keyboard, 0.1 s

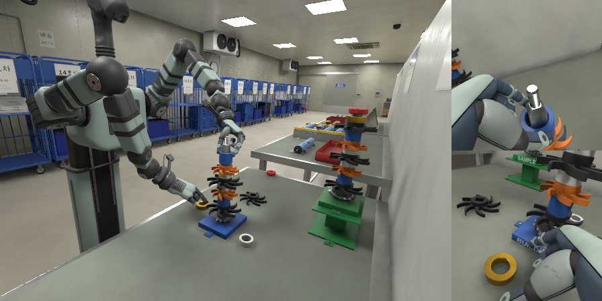R -99 385 719, 28 78 56, 88 2 -47, 60, tips 13 -10 103, 13 88 104, 5 36 62, -8 34 55. L 13 188 646, -29 79 -54, -89 -1 46, 24, tips 13 -12 105, 13 -60 105, 5 -38 52, -8 -36 47. Base. Camera 437, 1 27 96, 100 -4 0

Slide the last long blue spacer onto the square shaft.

L> f2 x15
